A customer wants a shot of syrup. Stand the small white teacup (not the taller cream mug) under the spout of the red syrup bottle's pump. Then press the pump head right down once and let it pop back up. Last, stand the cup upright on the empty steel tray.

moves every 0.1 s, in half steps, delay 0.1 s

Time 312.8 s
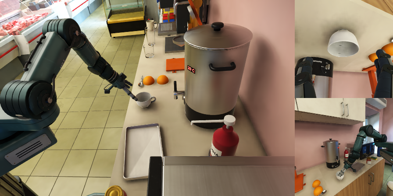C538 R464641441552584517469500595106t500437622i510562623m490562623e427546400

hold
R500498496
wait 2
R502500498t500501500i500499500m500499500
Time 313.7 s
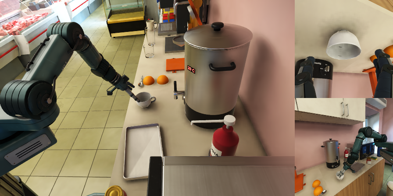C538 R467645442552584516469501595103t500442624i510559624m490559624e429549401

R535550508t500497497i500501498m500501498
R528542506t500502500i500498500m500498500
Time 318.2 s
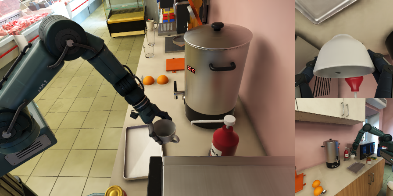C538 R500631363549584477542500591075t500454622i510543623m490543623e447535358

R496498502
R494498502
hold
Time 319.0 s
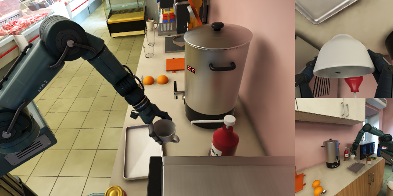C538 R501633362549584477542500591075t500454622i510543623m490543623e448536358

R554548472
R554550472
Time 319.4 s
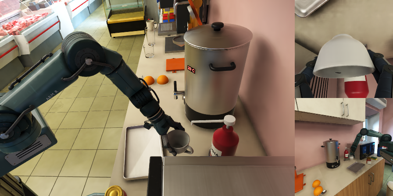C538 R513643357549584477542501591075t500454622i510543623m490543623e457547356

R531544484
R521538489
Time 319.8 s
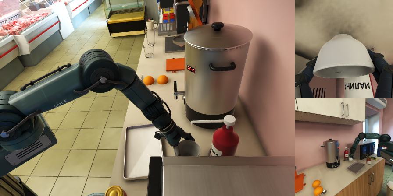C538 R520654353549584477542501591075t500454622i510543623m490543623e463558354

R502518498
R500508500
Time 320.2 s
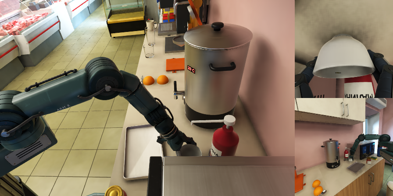C538 R522659353549584477542500591075t500454622i510543623m490543623e464563354

R496498500
Rt500508501i500493500m500493500
R498500500t500503500i500498500m500497500
Rt500499500i500501500m500501500
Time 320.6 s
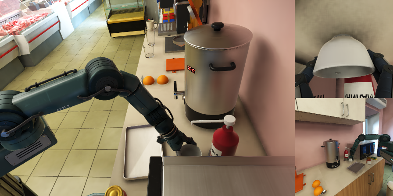C538 R522659353549584477542500591075t500454622i510543623m490543623e464563354

Rt500498500i500502500m500502500
Rt500497500i500503500m500503500
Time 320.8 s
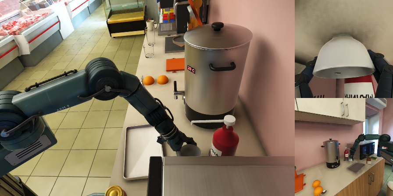C538 R522659352549584477542500591076t500453622i510544623m490544623e464563354

Rt500496500i500504500m500504500
R496496500t500493500i500510500m500510500
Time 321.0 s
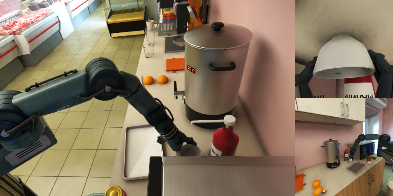C538 R522659352549584477542500591079t500451622i510545623m490545623e464563354

R488484505t500493500
R480470507t500492500i500507500m500507500
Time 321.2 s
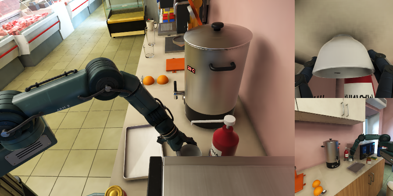C538 R522659353549584477542500591086t500448622i510548623m490548623e464563354

R469450512t500497500
R459430517t500500501
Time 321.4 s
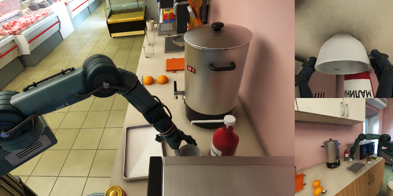C538 R520656353549584477542500591097t500443622i510554623m490554623e463560354

R457414517t500502500
R459402517
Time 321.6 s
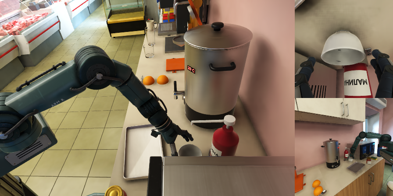C538 R516648355550584477542500591099t500442622i510555623m490555623e459552355

R469394514500502498500
R479392509
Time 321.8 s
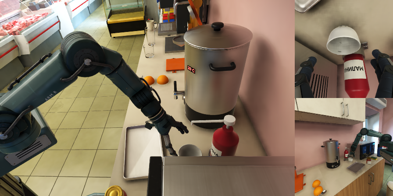C538 R512638357550584477542500591098t500443622i510555623m490555623e455542355

R486390505498500498500
R494390502498500498500
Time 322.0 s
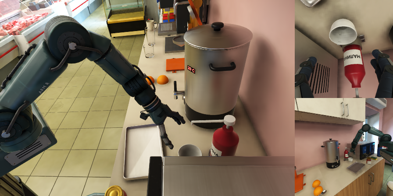C538 R509626358550583477542499591098t500444622i510555623m490555623e450533354

R504390496498500496500
R515396489
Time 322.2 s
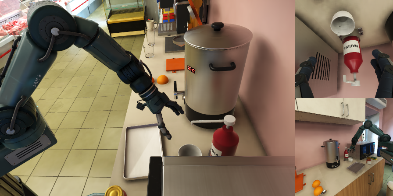C538 R509614359551583477542500591098t500444622i510555623m490555623e445525352

R542416475498502496500
R570440463496502496500
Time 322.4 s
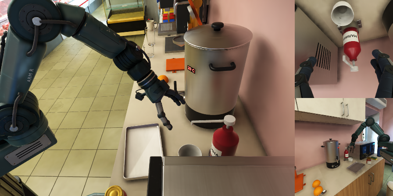C538 R510602358552582477542499591098t500444622i510555623m490555623e441519350

R583470454496500496500
R585494454498498496500
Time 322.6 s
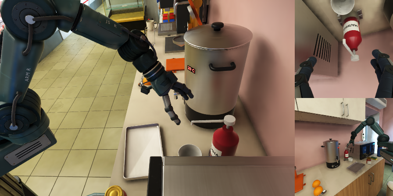C538 R518595354553581475543500590098t500444622i510555623m490555623e443519349

R575502459498498496500
R564502464498500496500
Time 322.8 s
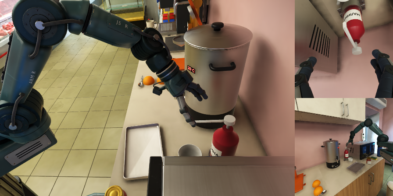C538 R528594349554580475542500591098t500444622i510555623m490555623e448522348

R548502473500500496500
R533500482500500496500
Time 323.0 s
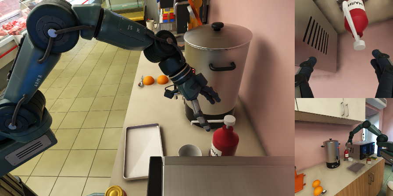C538 R535595344554580474542500591098t500444622i510555623m490555623e453526347

R515498489
hold
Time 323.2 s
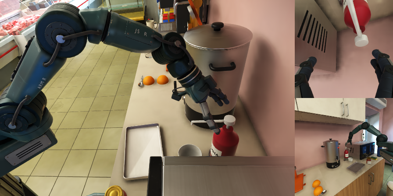C538 R539595342555579474542500591098t500444622i510555623m490555623e455528346

hold
hold
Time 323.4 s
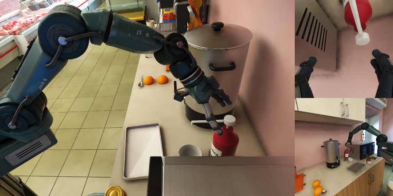C538 R540595342555579474542500591098t500444622i510555623m490555623e456529346

R508506495t500505500i500496500m500495500
R517516491
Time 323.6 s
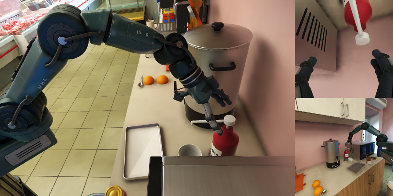C538 R540595342556579474542500591098t500444622i510555623m490555623e456528346

R519522489i500496500
R515524491t500503500i500496500m500496500
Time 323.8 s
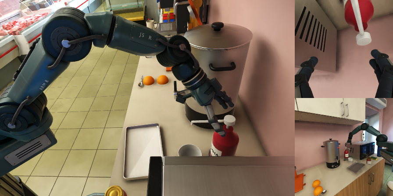C538 R542597341556579474542500591091t500447622i510553623m490552623e458531346

R510526493i500496500m500496500
R506528498t500502500i500496500m500496500
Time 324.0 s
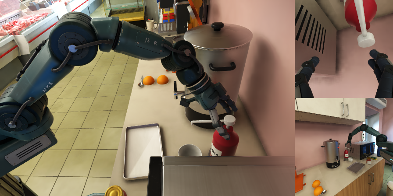C538 R545600340555579474542500591088t500449622i510551623m490550623e460533346

R500530498t500503500
R496530500t500501500
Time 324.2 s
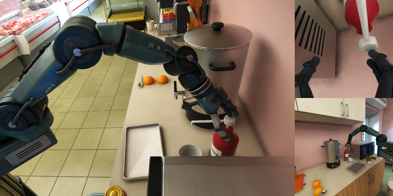C538 R546603339556579474542500591084t500450622i510548623m490548623e462535346

R496530500t500507501i500493501m500494501
R496530500t500512501i500488501m500489501e508520497
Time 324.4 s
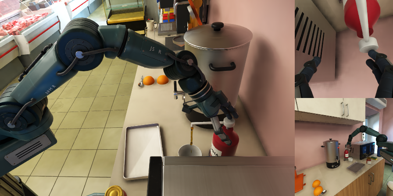C538 R546605339556579475543499591082t500451622i510549623m490547623e462536346

Rt500512500m500490500
R496522498t500496499i500498501m500504499
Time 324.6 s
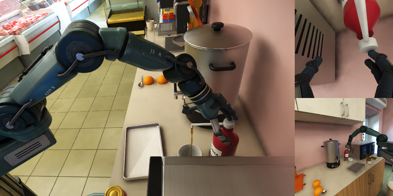C538 R546607339557578476543497590075t500456623i510548622m490543624e462537345

Rt500492499
hold
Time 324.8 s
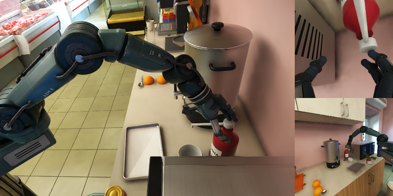C538 R546607339558578476543496590068t500461623i510548622m490538624e462538345

hold
Ri500495502
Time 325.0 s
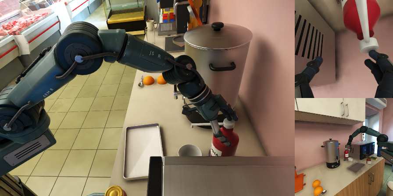C538 R546607339558578476543496590079t500454622i510549622m490545623e462538345

hold
Ri500494503
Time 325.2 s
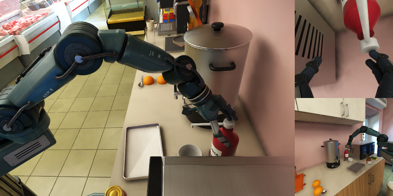C538 R546607339558578476543496590080t500453622i510550622m490546623e462538345

Ri500493503
hold
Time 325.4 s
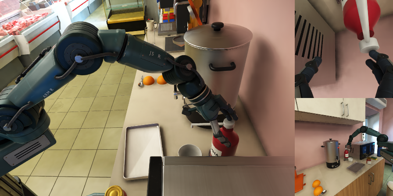C538 R546607339558578476543495590081t500453622i510549622m490546623e462538345

R498514502i500492502
R498494502i500492502
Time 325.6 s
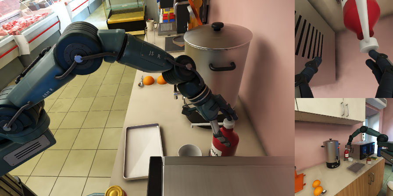C538 R546607339558578477543495590080t500453622i510549623m490546623e462537345

R496468502i500492502
R486442507i500492502
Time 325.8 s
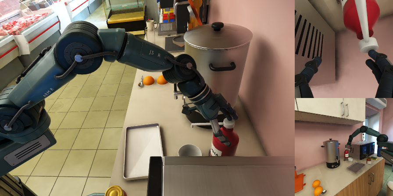C538 R546606339557579476543496590080t500453622i510548623m490546623e462537345

R469428514
R438446530498498502500i500501499
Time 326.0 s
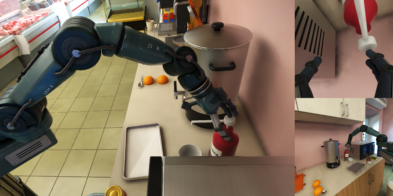C538 R545600340556579475543498590078t500453622i510543624m490546623e460534345

R413476542500500504500i500504498
R405492547i500505498
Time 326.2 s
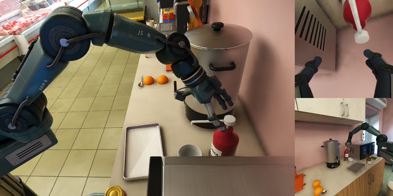C538 R539594343556579475542499591077t500453622i510541625m490546623e454528346

R407500548500500504500
R409514548i500502500
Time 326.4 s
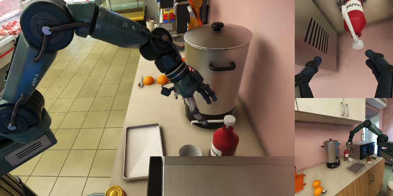C538 R529593348555580475542499591078t500453622i510544623m490546623e448522347

R415532544502500504500
R432558533502500506500
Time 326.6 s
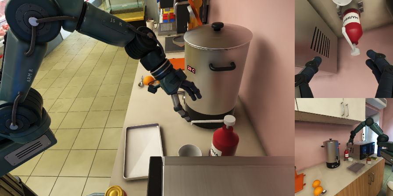C538 R519594353554580475542500591079t500453622i510546623m490546623e442519349

R455582523e513526515
R479596511502502504500
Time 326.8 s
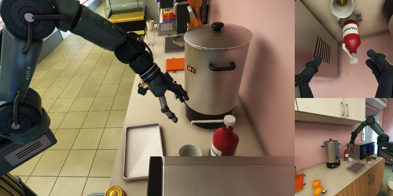C538 R511600357553581476542500591079t500453622i510547623m490546623e441519350

R494600500502500504500
R502596498502500504500
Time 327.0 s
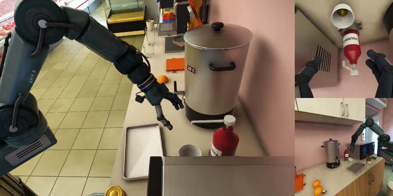C538 R509611358552582476542500591079t500453622i510547623m490546623e444523352

R502588498
R500576498502500502500
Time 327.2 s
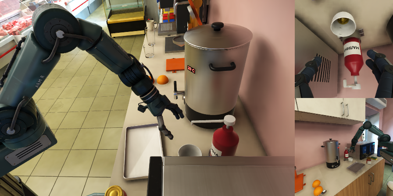C538 R509622358551583476542500591079t500453622i510547623m490546623e449530354

R498562500
R498546498
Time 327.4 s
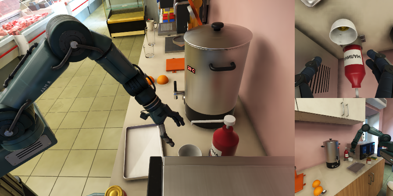C538 R510631358550583476543500590079t500453622i510547623m490546623e452536355

R498534498
R498516500
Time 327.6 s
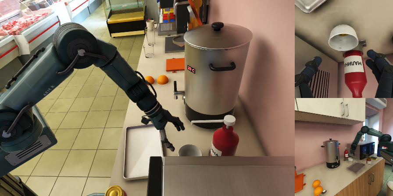C538 R510636358550584477542500591079t500453622i510547623m490546623e454541356

R498504500
hold
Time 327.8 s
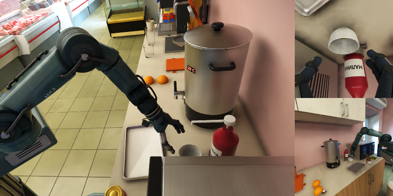C538 R510639358550584477542500591079t500453622i510547623m490546623e455543356

hold
R508516495500500502500t500495500i500504500m500505500
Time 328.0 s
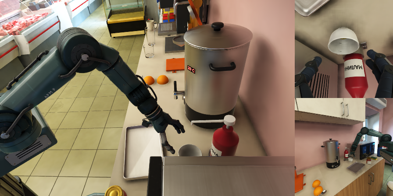C538 R510639358550584477542500591079t500453622i510547623m490546623e455543356

R519534489t500489500i500511500m500512500
R527550486i500511500m500511500
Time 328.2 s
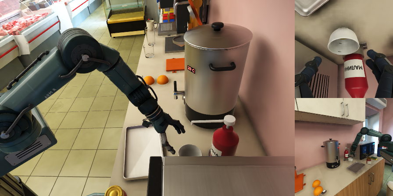C538 R511640358549584477542500591081t500452622i510547623m490547623e456544356

R531558486
R529556486t500497500
